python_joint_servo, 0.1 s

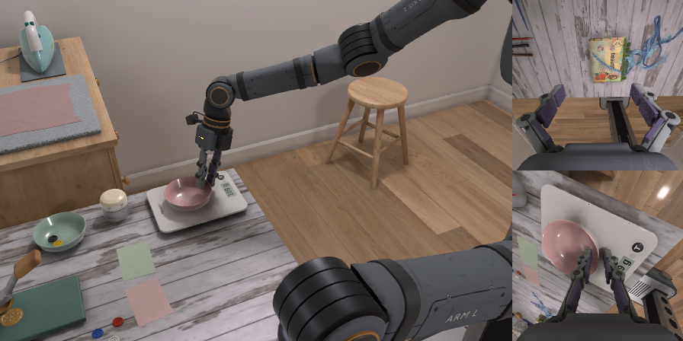R joints 22 36 45 48 -63 40, 525 -514 53, 28 10 -95, -90 -33 -30, 20. L joints 51 0 55 0 -106 0, 641 216 259, 0 0 -100, 0 -100 0, 106. Torso joints 830. Camera 772 394 782, -31 -74 -60, -92 40 -1
right.servo_j([0.386, 0.627, 0.793, 0.839, -1.100, 0.695])
right.gripper.move(0.020)
left.servo_j([0.887, 0.001, 0.967, 0.000, -1.853, 0.001])
left.gripper.move(0.106)
torso.move(0.830)

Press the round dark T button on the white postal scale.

right.servo_j([0.383, 0.628, 0.798, 0.841, -1.101, 0.697])
